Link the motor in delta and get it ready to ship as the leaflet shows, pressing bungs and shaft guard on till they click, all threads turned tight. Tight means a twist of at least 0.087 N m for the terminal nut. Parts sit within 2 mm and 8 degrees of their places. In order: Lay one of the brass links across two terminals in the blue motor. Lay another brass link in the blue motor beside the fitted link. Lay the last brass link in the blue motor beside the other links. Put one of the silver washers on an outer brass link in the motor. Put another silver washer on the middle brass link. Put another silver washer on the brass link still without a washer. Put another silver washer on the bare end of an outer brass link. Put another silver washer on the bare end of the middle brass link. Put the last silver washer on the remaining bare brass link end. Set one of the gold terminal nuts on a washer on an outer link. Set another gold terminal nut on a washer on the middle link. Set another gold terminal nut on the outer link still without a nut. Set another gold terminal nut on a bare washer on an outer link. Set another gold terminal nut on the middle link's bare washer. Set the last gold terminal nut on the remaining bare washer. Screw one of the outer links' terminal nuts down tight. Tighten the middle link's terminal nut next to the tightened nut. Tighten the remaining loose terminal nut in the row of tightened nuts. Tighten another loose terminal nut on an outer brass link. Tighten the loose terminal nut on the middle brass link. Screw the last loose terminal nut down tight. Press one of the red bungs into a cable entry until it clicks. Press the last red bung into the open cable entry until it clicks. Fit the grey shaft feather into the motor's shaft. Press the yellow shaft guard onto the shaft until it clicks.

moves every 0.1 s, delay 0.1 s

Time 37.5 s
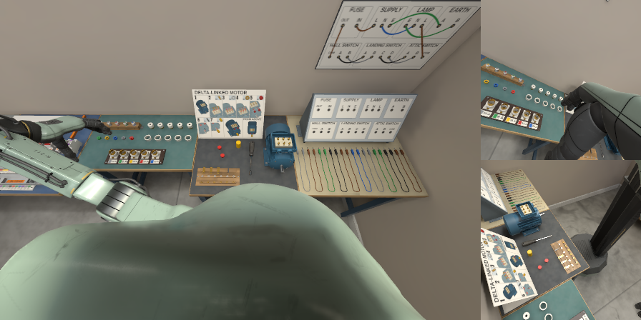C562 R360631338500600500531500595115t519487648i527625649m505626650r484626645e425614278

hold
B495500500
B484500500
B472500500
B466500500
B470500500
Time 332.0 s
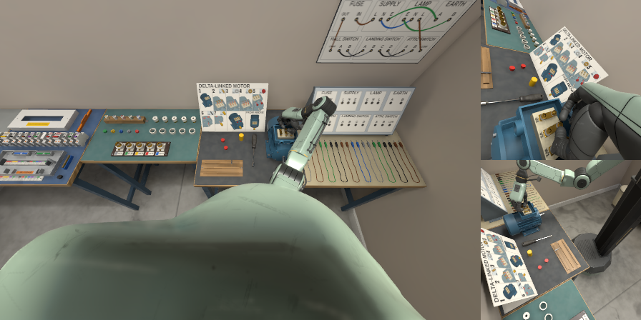C562 R563681396502600497439503579004t519539629i527572631m508553591r486549581e541637304

Rt495506499i503494499
Rt500506499i499495499
Rt504506499i496494499
Rt505504500
Rt505502500i497497499
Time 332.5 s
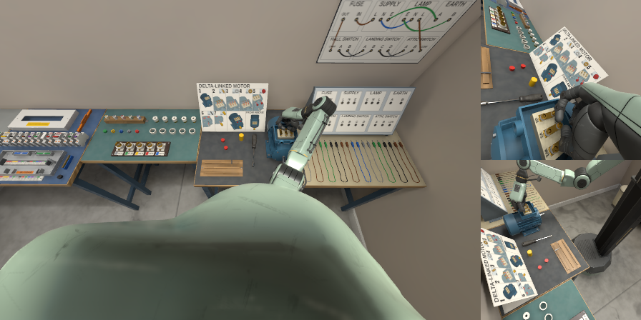C562 R563681396502600497439503579000t512548628i533563630m508553591r486549581e541637304

Rt505502499i497497498
Rt506502498i497497497
Rt507502498i497498497
Rt507502498i496497497
Rt507503498i496497498
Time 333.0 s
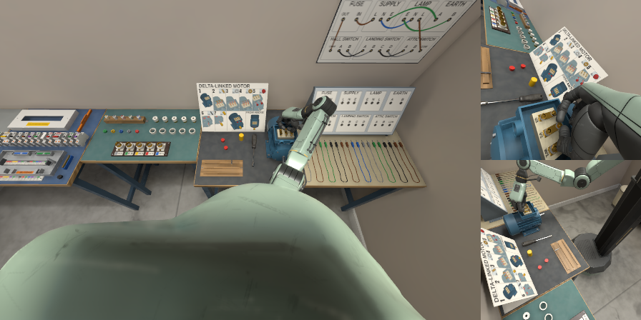C562 R563681396502600497439503579000t515545629i530566631m508553591r486549581e541637304

Rt507503498i497497498
hold
Rt504499500i499501500
Rt502497500i499503500
Rt501495500i499505500
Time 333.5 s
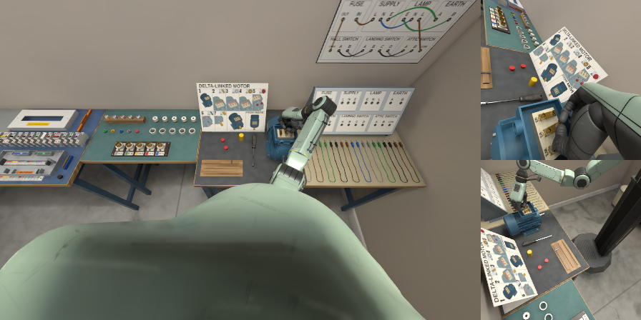C562 R563681396502600497439503579000t522544628i525567631m508553591r486549581e541637304

Rt498496500i501504500
Rt493499500i505501500
Rt490503500i509497500
Rt489505500i509495500
Rt493506500i505495500
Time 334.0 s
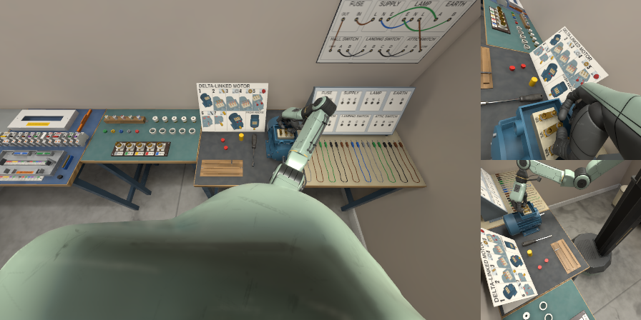C562 R563681396502600497439503579003t517540629i530571631m508553591r486549581e541637304

Rt498506499i500495499
Rt503506499i497494499
Rt505506499i496494498
Rt505503500i497497499
Rt505502499
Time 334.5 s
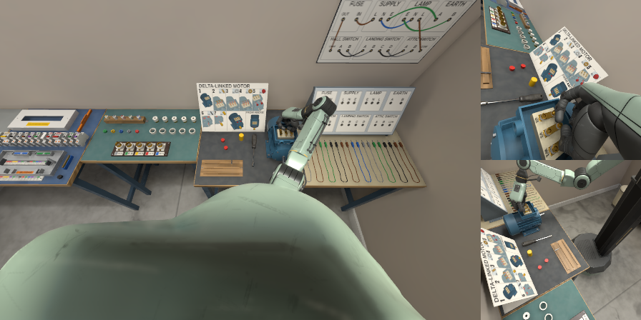C562 R563681396502600497439503579000t512548628i533563631m508553591r486549581e541637304

Rt506502499i497497498
Rt507502498i497497497
Rt507502498i496498497
Rt507503497i496497497
Rt507503498i496497498
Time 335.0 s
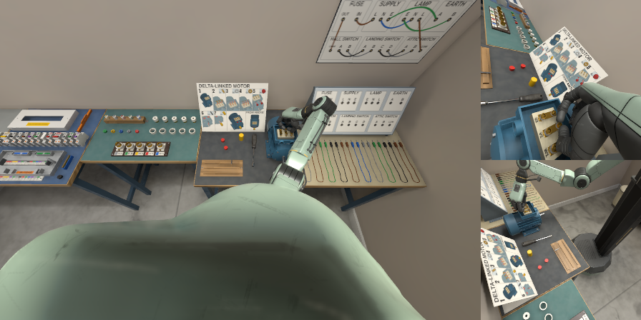C562 R563681396502600497439503579000t516545629i529566631m508553591r486549581e541637304

Rt506504498
Rt505504498
Rt502498500i499502500
Rt502495500i499505500
Rt501495500
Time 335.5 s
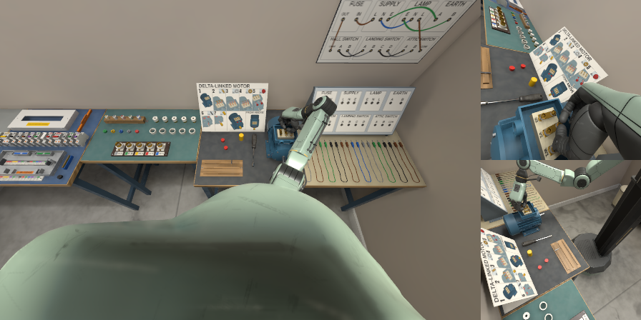C562 R563681396502600497439503579000t522544628i525567631m508553591r486549581e541637304

Rt496497500i503503500
Rt491501500i508499500
Rt488505500i510496500
Rt491506500i507495500
Rt497506499i503494499
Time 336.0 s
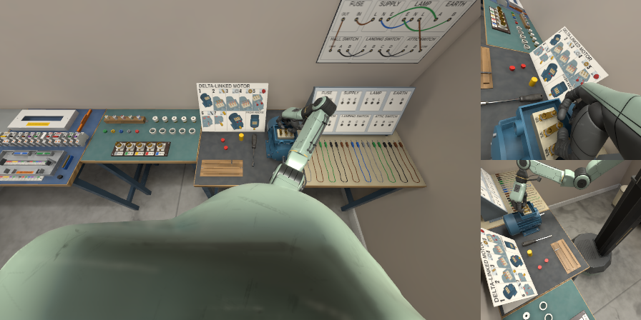C562 R563681396502600497439503579002t515541629i532570631m508553591r486549581e541637304

Rt501506499i498494499
Rt505506499i496494499
Rt505504500i496496499
hold
Rt505502499i497497498
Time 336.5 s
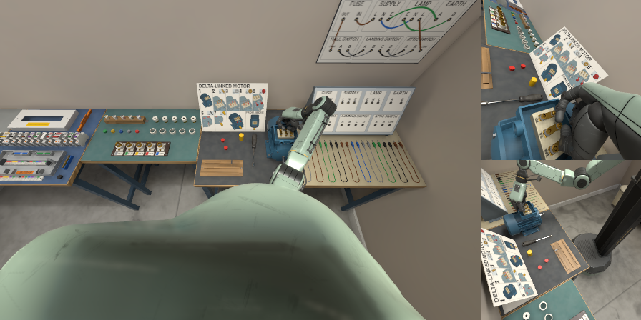C562 R563681396502600497439503579000t513548628i532564631m508553591r486549581e541637304

Rt506502498i497497497
Rt507502498i496498497
Rt508502497i496497497
Rt507503498i496497498
Rt507504498
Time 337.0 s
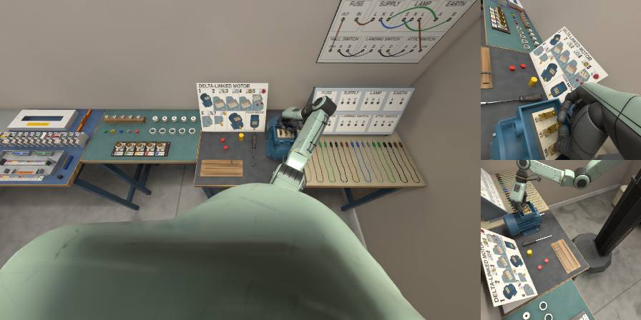C562 R563681396502600497439503579000t517545629i528567631m508553591r486549581e541637304

hold
Rt503499500i499501500
Rt501496500i499504500
Rt501495500i499506500
Rt498496500i502504500
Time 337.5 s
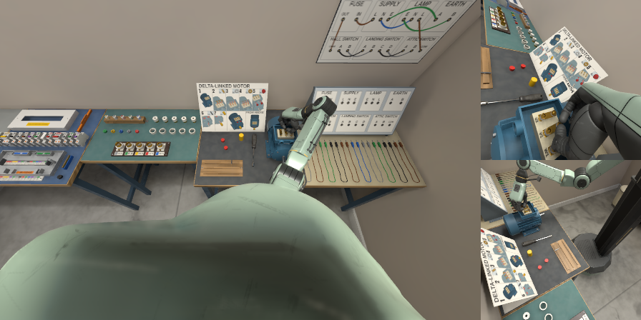C562 R563681396502600497439503579000t522543629i524568631m508553591r486549581e541637304

Rt493500500i506501500
Rt489504500i510496500
Rt490506500i509495500
Rt495506499i505494499
Rt499506499i499495499
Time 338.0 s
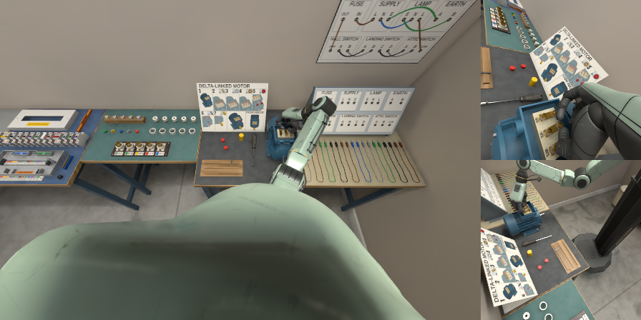C562 R563681396502600497439503579000t514543629i534568631m508553591r486549581e541637304

Rt503506499i496494499
Rt505505499i496494499
Rt505502500i497497499
R500501500
Rt506502499i497498498
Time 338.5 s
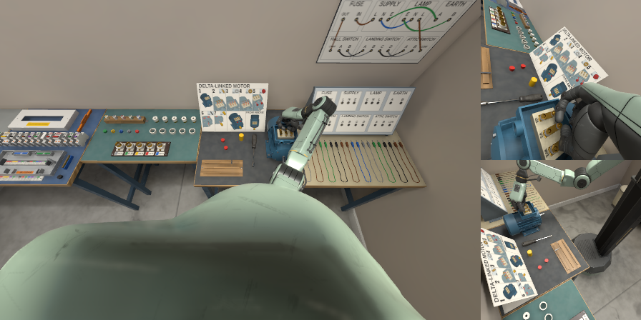C562 R563681396502600497439503579000t512548628i532564631m508553591r486549581e541637304

Rt507502498i497498497
Rt508502498i496498498
Ri495497498
Rt506503498i496497498
Rt506504498
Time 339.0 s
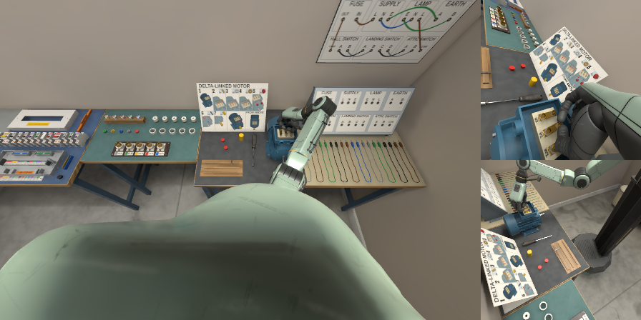C562 R563681396502600497439503579000t518544629i527567631m508553591r486549581e541637304

hold
Rt503498499i500503500
Rt501495500i499506500
Rt499495500i500505500
Rt495497500i504502500
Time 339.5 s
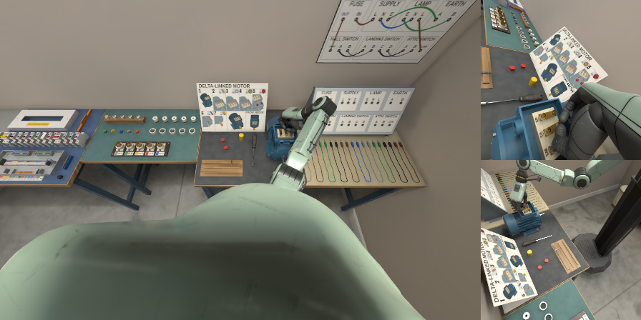C562 R563681396502600497439503579000t523542628i525569630m508553591r486549581e541637304

Rt491502500i509498500
Rt489505500i510495500
Rt492506500i506495500
Rt497506499i501495499
Rt502506499i497494499
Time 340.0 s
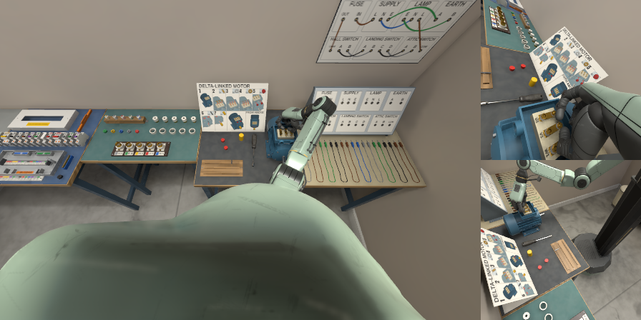C562 R563681396502600498439503579000t512544628i534567630m508553591r486549581e541637304

Rt505506499i496494499
Rt505503500
hold
Rt506502499i497497498
Rt506502498i496498497
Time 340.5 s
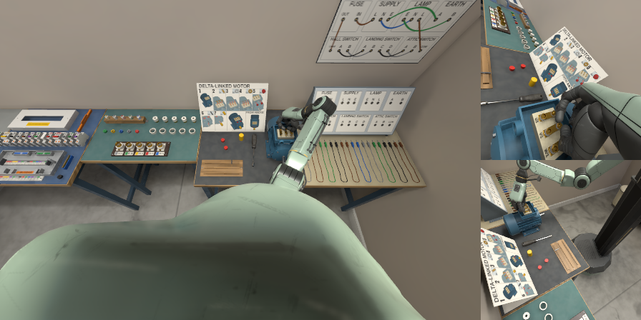C562 R563681396502600498439503579000t513548628i532564631m508553591r486549581e541637304

Rt508502498i496498497
Ri496497497
Rt507503498i497497498
Rt506504498i497497498
Rt506504497
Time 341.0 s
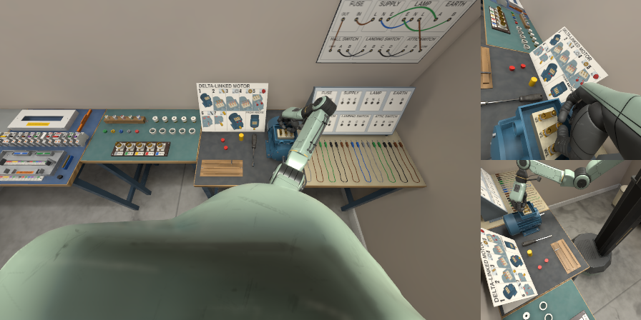C562 R563681396502600497439503579000t519544629i526567631m508553591r486549581e541637304

Rt503499499i499502500
Rt502496500i500505500
Rt500495500
Rt496496500i502503500
Rt492500500i507499500
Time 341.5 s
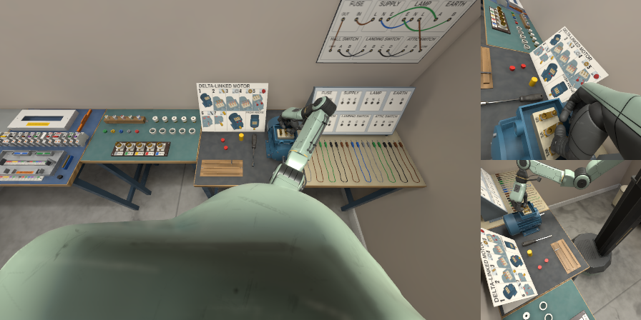C562 R563682396502600497439503579002t523541628i525571630m508553591r486549581e541637304

Rt489504500i510496500
Rt490506500i508495500
Rt496506500i503495500
Rt500506499i499495499
Rt504506499i496494498
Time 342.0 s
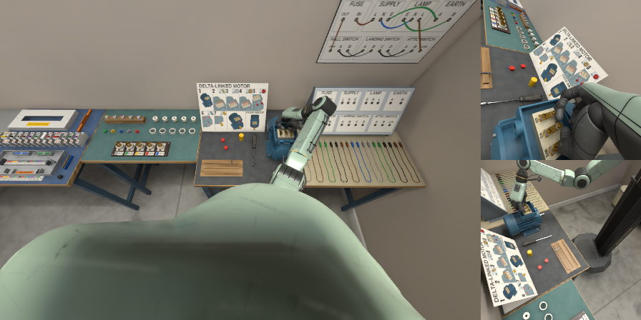C562 R563681396502600498439503579000t511545628i535566630m508553591r486549581e541637304

Rt505504500i496495499
Ri497497499
Rt505502499
Rt506502498i497498498
Rt507502498i496498498
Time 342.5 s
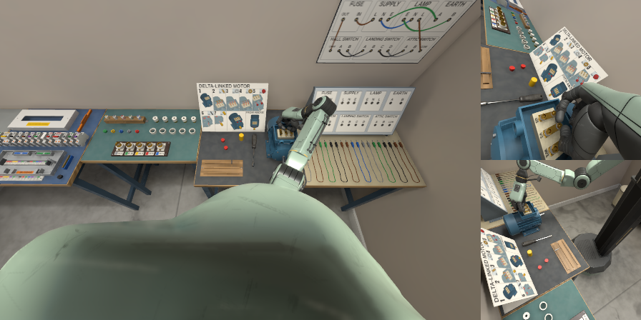C562 R563681396502600498439503579000t513547629i532564631m508553591r486549581e541637304

Rt508502498i496498498
Rt507503498i496497498
Rt507504498i497497498
hold
Rt503499499i499501500
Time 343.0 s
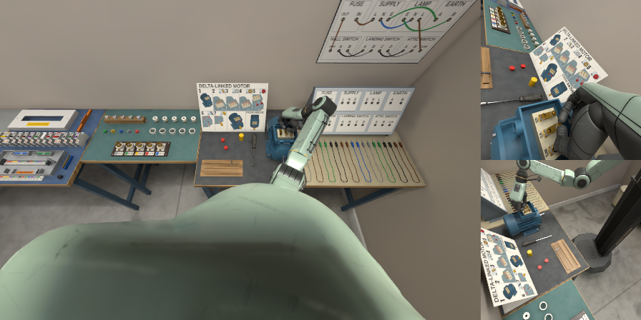C562 R563681396502600498439503579000t520544629i526567631m508553591r486549581e541637304

Rt502497499i499504500
Rt501495499i499506500
R500501500t498496500i501504500
Rt494499500i506501500
Rt490503500i509497500
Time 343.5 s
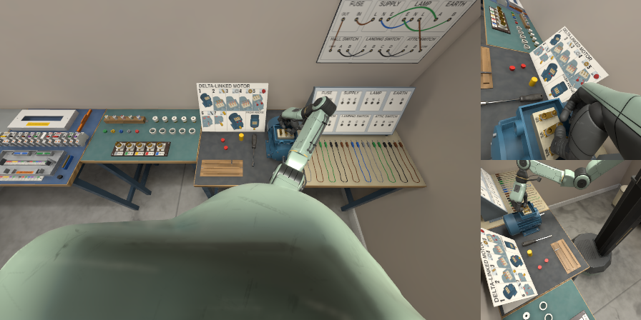C562 R563682396502600497439503579004t522540628i524572631m508553591r486549581e541637304

Rt489505500i509495500
Rt493506500i505495500
Rt498506500i501495499
Rt503506500i497494499
Rt505505499i496494498
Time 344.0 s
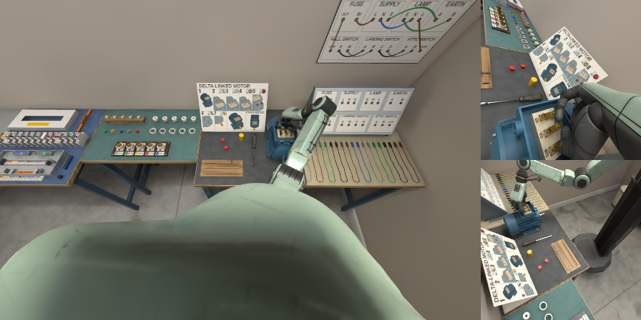C562 R564681396502600498439503579000t511546628i535566630m508553591r486549581e541637304

Ri497496499
Rt505502499i497497498
Rt506502499i497497498
Rt507501499i496498498
Rt508502498i496498498
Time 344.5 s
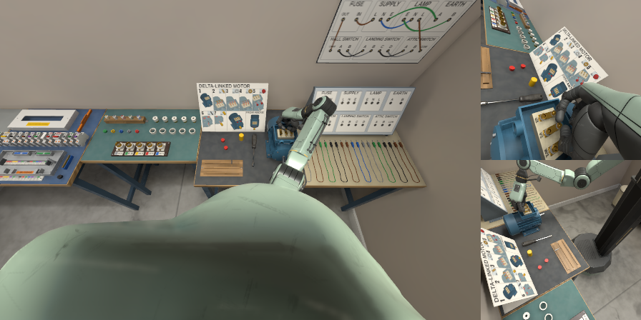C562 R564681396502600498439503579000t513547629i532565631m508553591r486549581e541637304

Rt507503498i496497498
Rt506503498i496497498
Rt506504498
hold
Rt503498499i500502500
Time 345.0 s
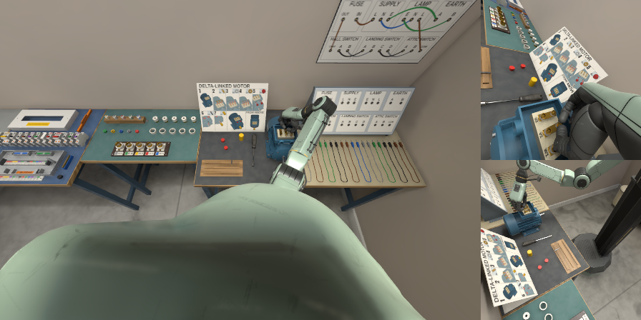C562 R564681396502600498439503579000t520544629i525567631m508553591r486549581e541637304

Rt501495499i499505500
Ri500506500
Rt495497500i503503500
Rt491501500i508499500
Rt489505500i510495500
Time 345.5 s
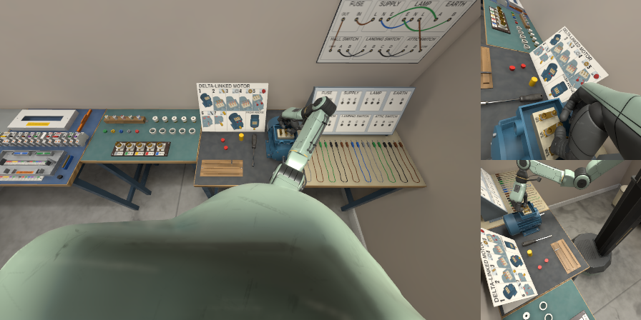C562 R563682396502600497439503579004t522539628i525572630m508553591r486549581e541637304

Rt492506500i507494500
Rt496506500i502495499
Rt501506500i498495499
Rt504506500i496494499
Rt505503500
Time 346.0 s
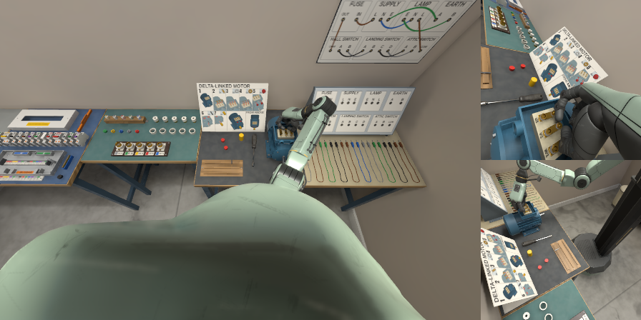C562 R564681396502600498439503579000t512547628i534565630m508553591r486549581e541637304

Ri497497499
Rt506502499
Rt506502499i496498498
Rt507502498
Rt507503497i496498497
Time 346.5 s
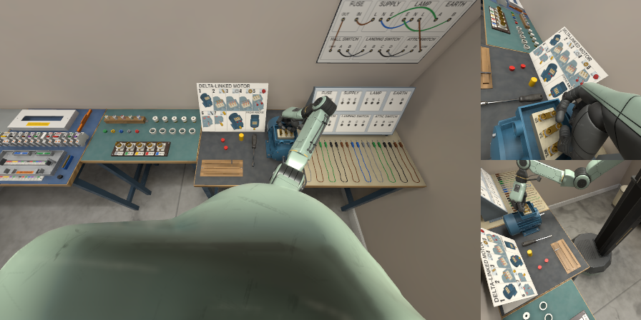C562 R564681396502600498439503579000t514546629i531565631m508553591r486549581e541637304

Rt507503497i497497497
Rt507504498i497497498
Rt506504498
Rt503499499i499501500
Rt501496499i499504500
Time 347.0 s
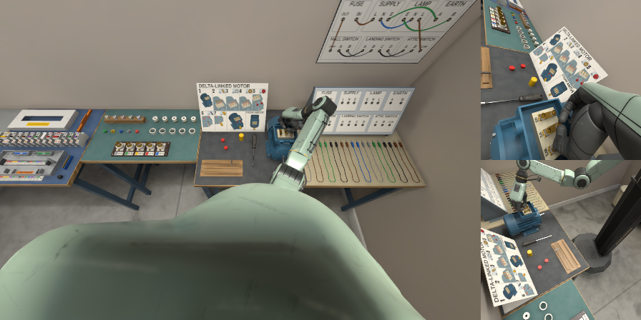C562 R564681396502600498439503579000t521544629i525567630m508553591r486549581e541637304

Rt500495500i499506500
Rt497496500i501504500
Rt493500500i506500500
R500500500t490503500i510496500
Rt490506500i509495500
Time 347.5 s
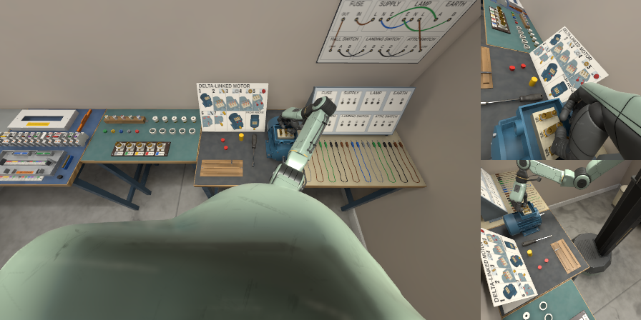C562 R563682396502600497439503579004t520539628i527572630m508553591r486549581e541637304

Rt494506500i504495500
Rt499506500i500495500
Rt503506500i496494499
Rt505505499i496494498
Rt504503500i497497499
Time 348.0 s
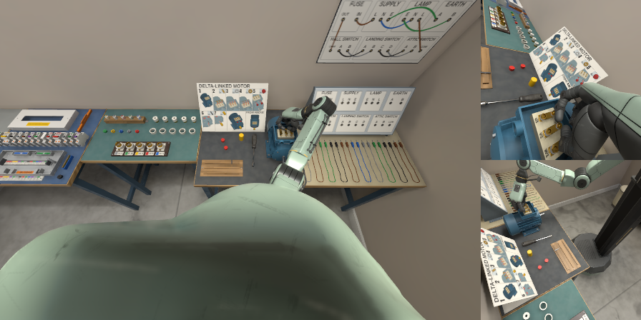C562 R563681396502600498439503579000t513548628i533563630m508553591r486549581e541637304

Rt505502499i497497498
Rt506502499
Rt507501498i496497497
Rt508502498i496498498
Rt507503498i496497498
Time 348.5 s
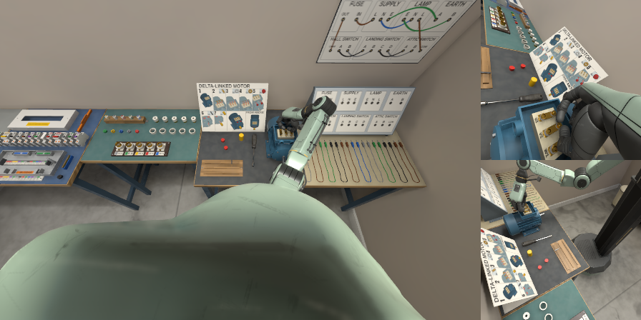C562 R563681396502600498439503579000t515546629i530565631m508553591r486549581e541637304

Rt507504497i497497498
hold
hold
Rt502498500i499503500
Rt501495500i499506500
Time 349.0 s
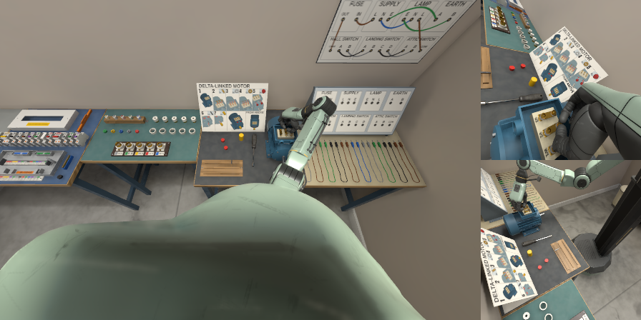C562 R564681396502600498439503579000t521543628i525567630m508553591r486549581e541637304

Rt499495500i500505500
Rt495497500i504502500
Rt491502500i509498500
Rt489505500i510495500
Rt492506500i506495500
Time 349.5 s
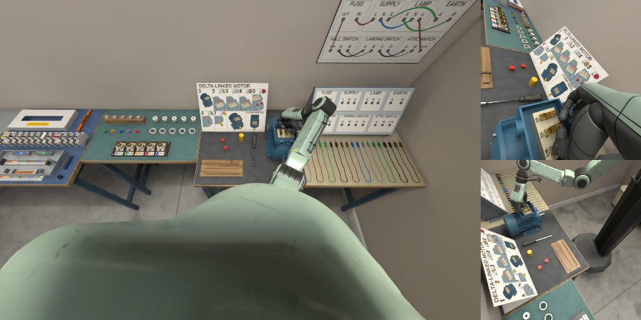C562 R563682396502600497439503579003t518540628i529571630m508553591r486549581e541637304

Rt497506500i502495500
Rt502506499i498495499
Rt505506499i496494499
Rt504503500
Rt505502500i497497499
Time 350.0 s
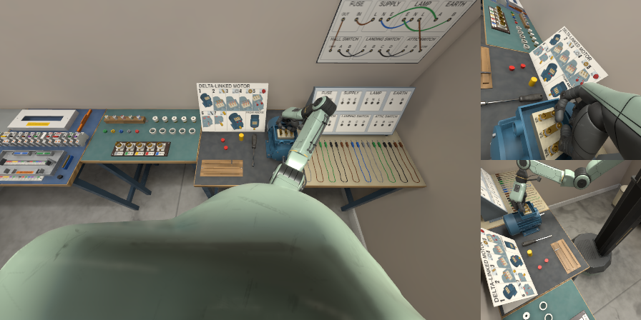C562 R563681396502600497439503579000t513548628i533564630m508553591r486549581e541637304

Ri497497498
Rt506502499i496498498
Rt507502498i496498497
Rt508502497i496497497
Rt507503497i496497497
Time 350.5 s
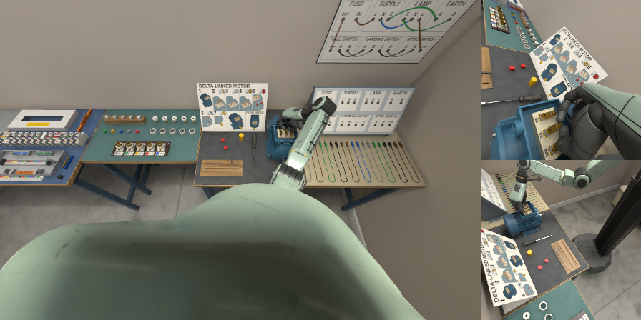C562 R563681396502600498439503579000t516545629i529566631m508553591r486549581e541637304

Rt506504497i497497498
Rt505504498
Rt503499500i500502501
Rt502496500i500505500
Rt500495500
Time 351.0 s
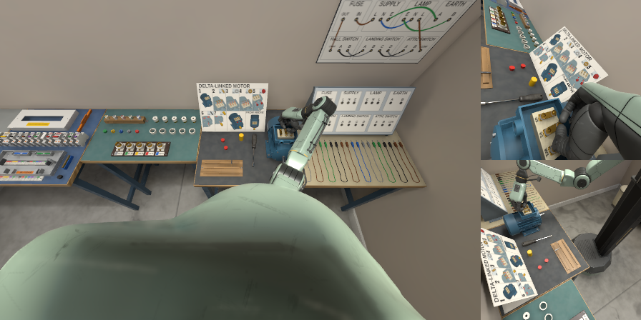C562 R563681396502600497439503579000t522543628i525567630m508553591r486549581e541637304

Rt496496500i502503500
Rt492500500i507500500
Rt489504500i510496500
Rt490506500i508495500
Rt496506500i503494500
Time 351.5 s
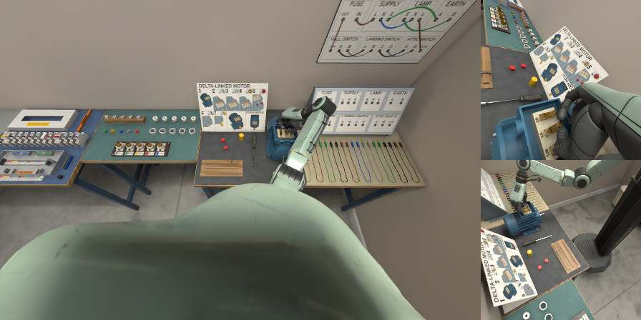C562 R563682396502600497439503579002t515541628i532571630m508553591r486549581e541637304

Rt500505500i499495500
Rt504506499i496494499
Rt505504500
Ri497497499
Rt505502499i497497498
